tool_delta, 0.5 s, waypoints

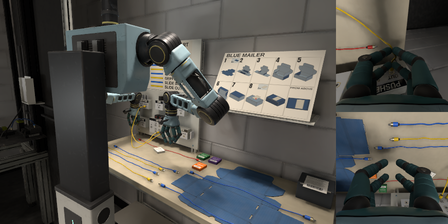R 22 364 1017, 0 100 0, -76 0 65, 15, tips 19 -15 131, 19 16 131, -19 16 131, -19 -15 131. L -244 401 1453, -12 96 23, -70 -25 66, 0, tips 19 8 131, 19 -8 130, -19 -7 130, -19 7 130. Base. Camera 520, 0 21 98, 100 -2 0

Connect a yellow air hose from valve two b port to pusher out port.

R498500501500500500499t500501500i500500500m500500500r500500500 L492500499500500500500t500496499i500507497m500506498r500495498 B500500500
